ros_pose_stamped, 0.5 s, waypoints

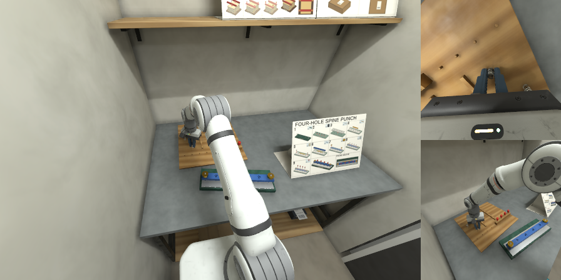R 699 128 32, 0 0 -100, 48 88 0, 13. Base. Camera 7 136 692, 73 -13 -67, -17 -98 0
pose: {position: {x: 0.6993, y: 0.1279, z: 0.0316}, orientation: {x: -0.249, y: -0.969, z: 0.000, w: 0.001}}
gripper: {position: 0.0134}
base: {forward: 0.0000, left: 0.0000, turn_left: 0.000}

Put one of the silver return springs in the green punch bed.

pose: {position: {x: 0.6092, y: 0.0951, z: 0.0752}, orientation: {x: -0.249, y: -0.969, z: -0.001, w: 0.001}}
gripper: {position: 0.0104}
base: {forward: -0.0001, left: 0.0000, turn_left: 0.000}
